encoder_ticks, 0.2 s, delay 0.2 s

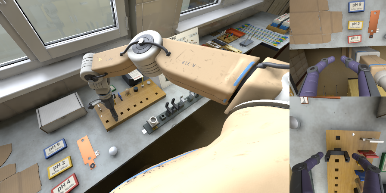R joints 85 -7 -119 47 -65 15 149, 460 -102 83, 0 0 -100, 100 0 0, 77, tips 0 -47 146, 0 46 147. L joints 116 57 -106 137 -84 13 -102, 274 330 248, -2 0 -100, 0 -100 0, 14, tips 0 16 146, 0 -15 147. Torso joints 586. Base. Head -35 51. Camera 80 -42 650, 51 -36 -78, -58 -82 0
3018,1974,699,2586,1305,2214,3738,77,0,-47,146,0,46,147,3363,2702,836,3610,1095,2200,893,14,0,16,146,0,-15,147,586,0,0,2048,1647,2630

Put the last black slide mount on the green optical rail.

3019,1984,705,2603,1305,2204,3743,77,0,-47,146,0,46,147,3363,2702,836,3610,1095,2200,892,15,0,16,146,0,-15,147,586,0,0,2048,1647,2630
